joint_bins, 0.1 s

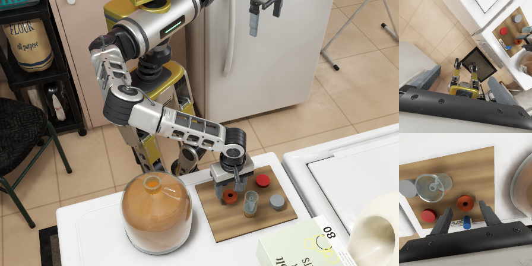R joints 107 36 -124 77 -70 70 -117, 533 -250 63, 0 0 -100, -50 -87 0, 62. L joints 150 17 -119 79 -35 98 -130, 395 83 393, 0 0 -100, 0 -100 0, 110. Torso joints 463. Camera 903 -835 1085, -42 51 -75, 78 63 -1

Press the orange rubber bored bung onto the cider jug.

126 128 128 127 127 126 128 145 128 128 128 128 128 128 128 255 128
